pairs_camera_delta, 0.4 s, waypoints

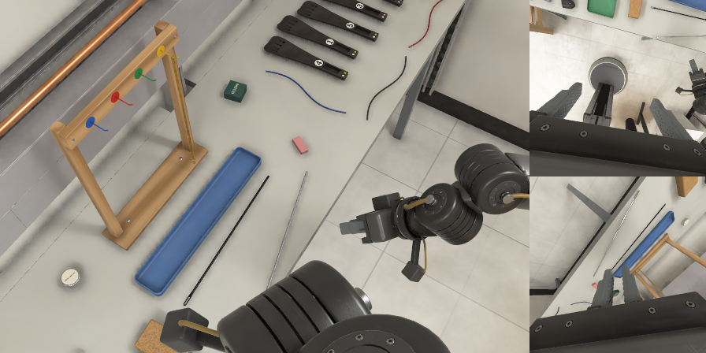R 156 90 974, -57 16 81, -79 17 -59, 15. L 21 201 488, 0 51 86, 54 -73 43, 110. Camera 1079, -1 -51 -86

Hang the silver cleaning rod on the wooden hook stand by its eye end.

R: position x=-112 y=+72 z=+78 rotation rx=-6.3 ry=+18.8 rz=+17.5 | L: position x=-1 y=+0 z=+0 rotation rx=+0.0 ry=+0.0 rz=+0.0
